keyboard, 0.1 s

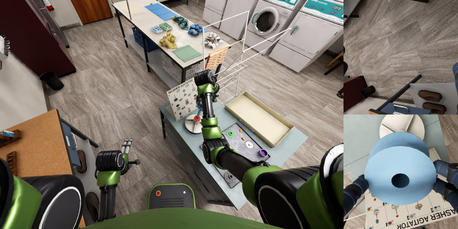R 220 665 531, -2 99 10, -97 0 -24, 73, tips 0 -46 145, 12 45 147, -12 43 145. L -233 723 208, -1 77 64, 1 64 -77, 126, tips 0 75 145, 12 -74 147, -12 -74 147. Base. Camera 1050, 0 84 54, 100 0 0

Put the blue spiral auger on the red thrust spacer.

R> a1 f2 w1 x15
